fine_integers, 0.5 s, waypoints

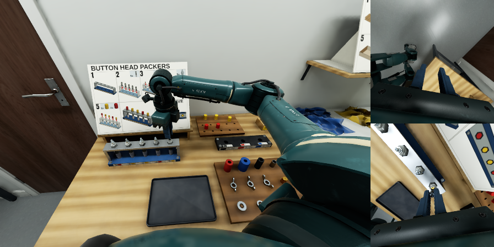R 466 -181 137, 0 -2 -100, 64 -76 2, 10. L 330 330 238, 0 1 -100, 100 0 0, 29. Base. Head -30 39. Camera 103 -43 498, 67 -39 -63, -51 -86 0
46571,-18110,13674,29306,10712,-141,1012,32955,32960,23759,-22240,-22170,-130,2937,0,0,0,-5300,6798

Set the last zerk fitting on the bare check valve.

46752,-18305,12206,29311,10699,-145,626,32953,32957,23764,-22240,-22171,-131,2937,5,-2,1,-5292,6798
